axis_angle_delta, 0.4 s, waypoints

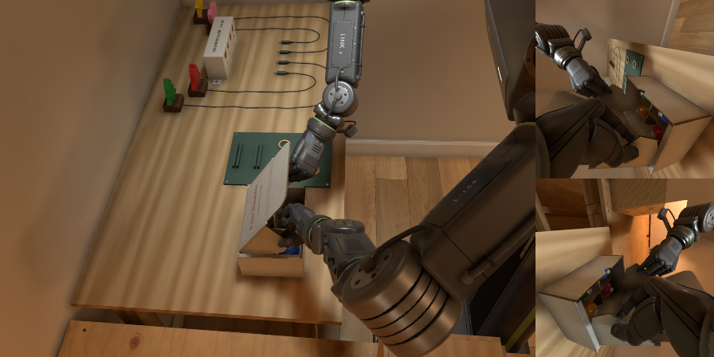R 464 -13 140, 70 4 -72, -5 100 0, 5, tips 12 22 104, 14 41 104, 6 38 53, -8 36 48, -19 35 43. L 458 133 139, 70 4 -72, -5 100 0, 5, tips 12 -21 105, 15 -38 104, 5 -38 53, -8 -36 47, -19 -35 42. Base. Camera 344 646 983, 15 -61 -78, -99 -12 -10

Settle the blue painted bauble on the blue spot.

right position: -0.7 -0.8 0.1; gripper: 1.8; thumb: 0.0 -0.4 0.0; index: -0.2 1.8 0.1; middle: 0.0 -0.1 0.6; ring: 0.0 -0.3 0.5; little: 0.1 -0.1 0.6
left position: -0.7 0.8 0.1; rotation: -0.14 0.99 -0.03 2.1; gripper: 3.3; thumb: 0.1 1.3 0.0; index: -0.3 -2.9 0.1; middle: 0.0 0.0 0.6; ring: 0.0 0.1 0.6; little: 0.1 0.2 0.6
base: 0.0 0.0 0.0
